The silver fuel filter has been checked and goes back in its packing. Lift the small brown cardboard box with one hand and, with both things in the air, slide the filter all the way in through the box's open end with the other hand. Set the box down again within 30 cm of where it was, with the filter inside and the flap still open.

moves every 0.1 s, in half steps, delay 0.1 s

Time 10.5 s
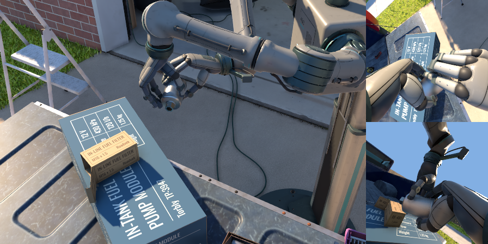C540 R493657467429560464436423499050t515514622i521579623m504578623r488575620l472578607e545610564 L488657460546587483583451474049t515485622i521421623m504420623r488427620l472426607e565621431

Rt501518496i499487498m500494499r500498500l500497500
Rr500497500l500496500
Ri499486499 Lt501483497
hold
Rt502518496r500497499 Lt501487498i499509499m500506499
L501502501500502500500t500495500i500503500m500502500
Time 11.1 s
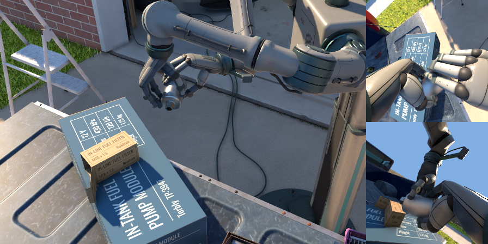C540 R493657467429560464436423499048t515515622i521579623m504577623r488573620l472573607e545610564 L488657460546587483583451474049t515485622i521421623m505421623r488427620l472426607e565621431

L501500501t500501500i500499500m500499500r500499500l500499500
L496490501t500503500i500497500m500497500r500497500l500497500
R500498500497498500500 L488476505t500504500i500495500m500495500r500494500l500494499
R501500501e492506510 L478460509500502500500t500513499i500489499m500487499r500481500l500482495
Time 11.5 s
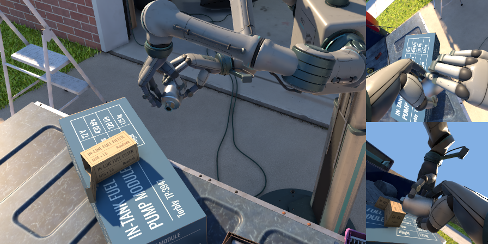C540 R493657467429560464436423499048t516515622i521578623m504577623r487572619l472573607e545610564 L488656460546587482583451473054t515487622i521418623m504418623r487425620l472424607e565621431

R504500507500496500500 L468452510500504503500t500505500i500494500m500495500r500486499l500487497
R510500518499486501500 L460466498498508510500t500513500i500486498m500487500r500480499l500486495
R518498526496476501500 L460488485496516517500m500490500l500491496
R525500534496470501500 L457510474495522521500
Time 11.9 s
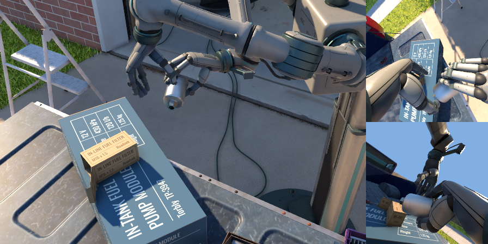C540 R495657469432559457437423495048t516515622i521578623m504577623r487572619l472573607e543611568 L480648461541589479584455469079t514499622i521406622m504406623r487405620l472407603e560617439

R528500540494466503500 L456524467493526525500
R529500541494464503500 L455530462493526528500
R529500541494462503500 L457532464493526528500
R529502541494462500500e498534602 L457530464494526527500
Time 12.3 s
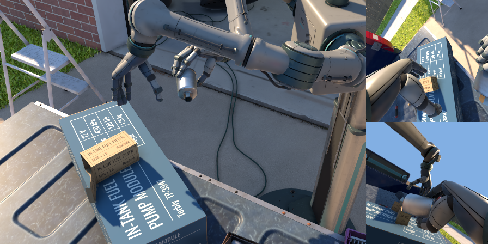C540 R501657477444556439441421482048t516515622i521578623m504577623r487572619l472573607e541611587 L469653453518593469584469455089t514505622i521401620m504400623r487399619l472402600e560621435

R529502541494462500500e502542601 L457530464494528527500
R529500541494464503500e508546595 L457532464494528527500
R528500540494464503500 L457532464493526528500
R528500537493464501500t500518496r500499500 L458530462493526528500
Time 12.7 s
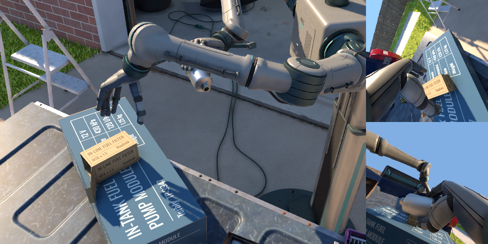C540 R508657486462552423449419470048t516515622i521578623m504577623r487572619l472573607e542619608 L459660445492593464577483439089t514505622i521401620m504400623r487399619l472402600e561628430

R525502537496466501500 L457532461494526527500
R517502528496474501500 L457532464494526527500
R510502518497482500500 L461530465495524524500
R505502509 L469522471495520518500
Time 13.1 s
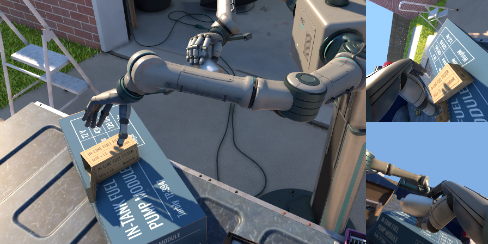C540 R514657493480549415457418463048t515515622i521578623m504577623r487572619l472573607e545631624 L448667437467587464566494425089t514505622i521401620m504400623r487399619l472402600e562636427

L480514481498512513500
R500498500 L490506492498506507500
L499502499
hold
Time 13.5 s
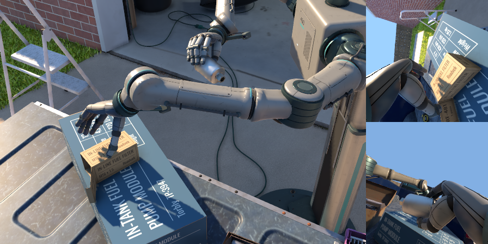C540 R514657493482549415458418462048t514515622i521578623m504577623r487572619l472573607e546633626 L444669434457584465560497420089t514505622i521401620m504400623r487399619l472402600e561640426

hold
L500510500t501496500i500505501m500505500r500505500l500503502
L500520500
L497534500t500496500i500503501
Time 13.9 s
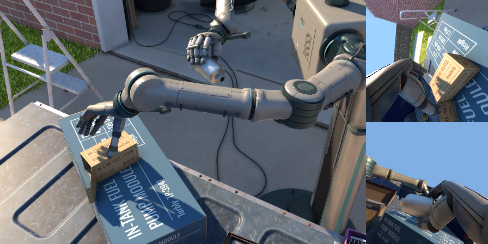C540 R514657493482549415458418462048t514515622i521578623m504577623r487572619l472573607e546633626 L444671434457583465560497420085t515503622i521404621m504402623r488402619l472404601e562641426

L497544500501500501500t500500499i500501500m500501500
Rt502518496 L499548501t500499500m500501500
L499546501500502500500t500496500i500501500m500505500r500506500l500504502
L497536503500502500500i500505501
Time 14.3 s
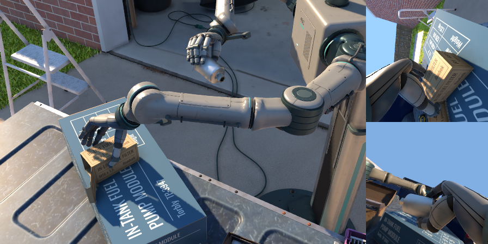C540 R514657493482549415458418462048t515515622i521578623m504577623r487572619l472573607e546633626 L444680434457583466560498420080t515501622i521406621m504405623r488405619l472405602e562644425

L499526501t500496500m500505500
L501514501m499500500
Lt500496500i500504501m500501500l500501500
Lt500498500i500501500
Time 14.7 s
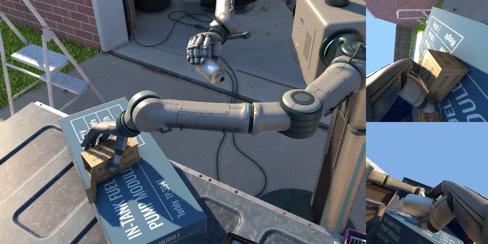C540 R514657493482549415458418462048t515515622i521578623m504577623r487572619l472573607e546633626 L443685434456583466559498419071t515496622i521410622m504409623r488410619l472409604e562647425

L500500500t500496500i500508500m500506500r500506500l500504502
Lt500491500i500501500m500505500l500505502
Lt500496500m500505500r500505500l500506502
Lt500502500m500505500r500505500l500503501
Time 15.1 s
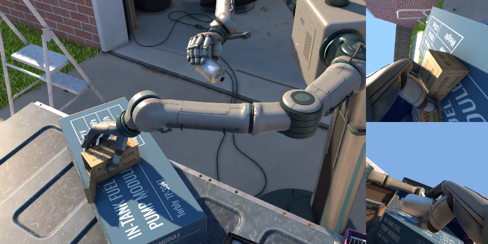C540 R514657493482549415458418462048t515515622i521578623m504577623r487572619l472573607e546633626 L443685434456583466559498420062t515492622i521414623m504414623r488415619l473414605e562647425

Lt500502500i500501500m500501500r500501500l500504501
Lt500493500i500506501
Lt501485499i500510501m500502500r500502500
Lt501480498i500511500m500504499
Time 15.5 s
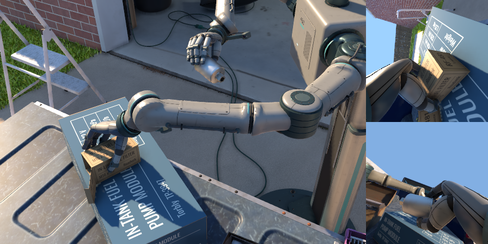C540 R514657493482549415458418462048t515515622i521578623m504577623r487572619l472573607e546633626 L443685434456583466559498420062t515493622i521415623m504416623r487416619l473418606e562647425

L500500500
Lt501480497i499509499m500505499l500502500
Lr500503500
hold
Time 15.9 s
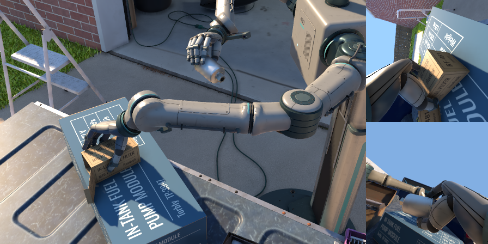C540 R514657493482549415458418462048t515515622i521578623m504577623r487572619l472573607e546633626 L443685434456583466559498420059t515490622i521417623m504416622r487416619l473420606e562647425

hold
hold
Rt503519496 L500488500
L501474501
L510460505500504500500t499483497i500511500
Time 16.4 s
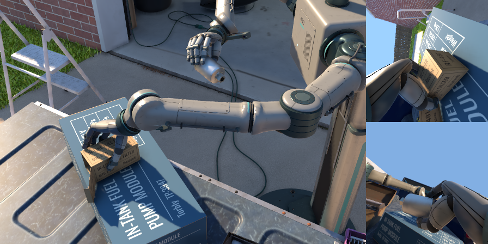C540 R514657493482549415458418462048t515515622i521578623m504577623r487572619l472573607e546633626 L443683434456583466559498420059t516490622i521416623m504416622r487416619l473420606e562646425

L521454508499510501500
L543458509497518503500
L566474516496526504500
L578484518494532505500
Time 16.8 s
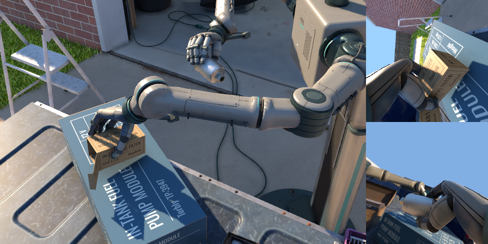C540 R514657493482549415458418462048t516515622i521578623m504577623r487572619l472573607e546633626 L450674436452582469551497414059t515490622i521416623m504416622r487417619l473420606e566643422

L585488520494534505500
L588490523494536505500
L588490523494536505500
L588490523494536505500
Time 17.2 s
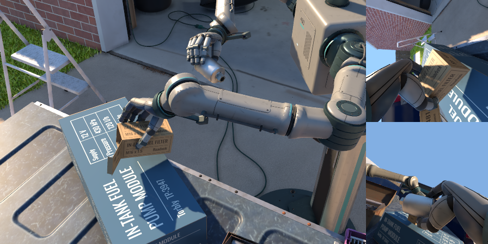C540 R514657493482549415458418462048t516515622i521578623m504577623r487572619l472573607e546633626 L466672441442578477530495405059t515490622i521416623m504416622r487417619l473420606e581645413

L588490523494536505500
Rt501519496r501499500 L587490522494538505500
L584490521496536504500
L585492523496536504500
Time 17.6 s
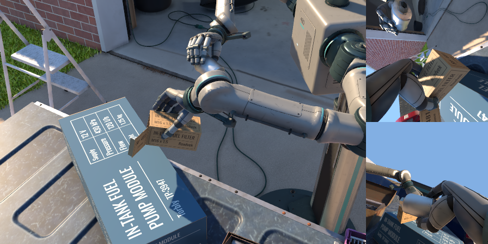C540 R514657493482549415458418462048t516515622i521578623m504577623r487572619l472573607e546633626 L485670446434574490504490401059t515490622i521416623m504416622r487417619l473420606e596647408

L585492523494536505500
L587490522494536505500
L585490520494536505500
L584490521494536505500
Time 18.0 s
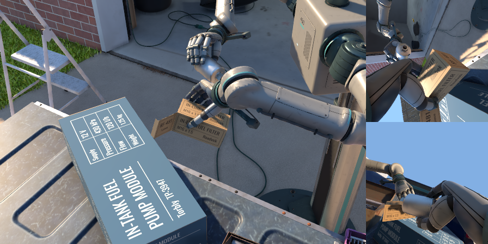C540 R514657493482549415458418462048t515515622i521578623m504577623r488572620l472573607e546633626 L506667452429571507475485404059t515490622i521416623m504416622r487417619l473420606e609649406

L584490521493538504500
R503500497 L585490523493538504500
R509500492 L584490521494536505500e545506505
R518504481 L581490521494534505500e542506505
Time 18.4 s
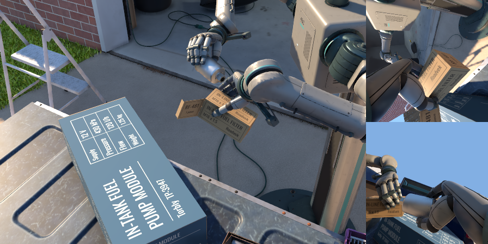C540 R514657493482549415458418462048t515515622i521578623m504577623r488572620l472573607e546633626 L524665457430568523451478416059t515490622i521416623m504416622r487417619l473420606e619652407

R524506473499500501500 L577490520494532505500e536506508
R521506473 L559494514496526501500
R515502481 L536496510497518500500t498483497i500512500
R508502490 L517498507
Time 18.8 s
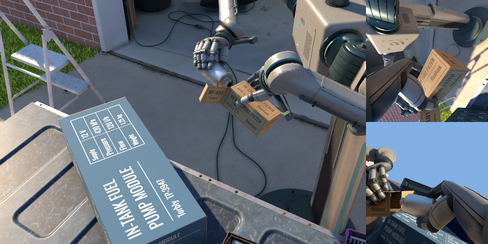C540 R519658487482548414459417462048t515515622i521578623m504577623r488572620l472573607e543631621 L539663461434567534435473429059t515490622i521416623m504416622r487417619l473420606e628653408

L504498502500502500500
hold
L500500500
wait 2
R508498490506500503500
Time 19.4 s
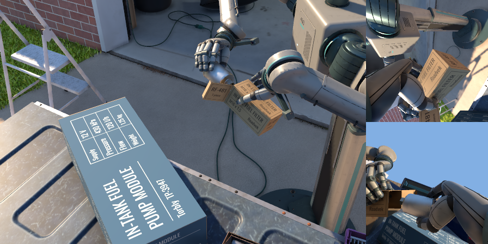C540 R520658487482548414459417462048t515515622i521578623m504577623r488572620l472573607e542630620 L540663462435567536434473430059t514490622i521416623m504416622r487416619l473420606e628653409

R515496478508500506500
R520494468510500508500 L501500499t501483497m500506500
R520494468510500508500
R515498478507500505500
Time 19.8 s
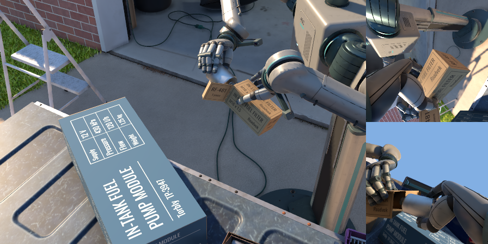C540 R522658484480551416461418459048t515515622i521578623m504577623r488572620l472573607e542625615 L540663462435567536434473430059t514490622i521416623m504416622r487416619l473420606e628653409

R511502488
R506506497
R506510503
R507506499504496502500
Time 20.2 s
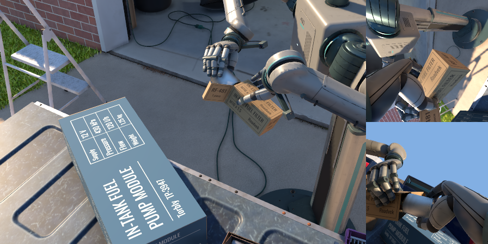C540 R525658480479554419463418455048t515515622i521578623m504577623r488572620l472573607e541622610 L540663462435567536434473430059t515490622i521416623m504416623r487416619l473420606e629653409

R508500490510494505500
R508494482512492508500
R510494478512490508500
R511496477511492506500
